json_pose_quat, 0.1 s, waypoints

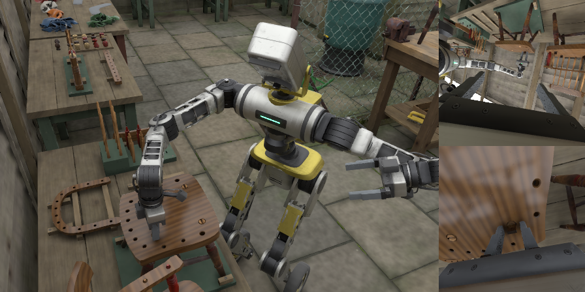R 578 -105 265, 3 -1 -100, 52 86 0, 34. L 254 328 474, 38 -86 -34, 91 41 0, 110. Base. Camera 1049 451 1089, -67 -47 -58, -59 81 3
{"right": {"position": [0.578, -0.105, 0.265], "rotation": [0.014, 0.268, 0.963, -0.002], "gripper": 0.034}, "left": {"position": [0.254, 0.328, 0.474], "rotation": [0.482, 0.446, 0.687, -0.312], "gripper": 0.110}, "base": [0.000, 0.000, 0.000]}

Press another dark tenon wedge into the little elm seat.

{"right": {"position": [0.574, -0.111, 0.283], "rotation": [0.018, 0.271, 0.962, -0.003]}, "left": {"rotation": [0.480, 0.443, 0.690, -0.311]}}
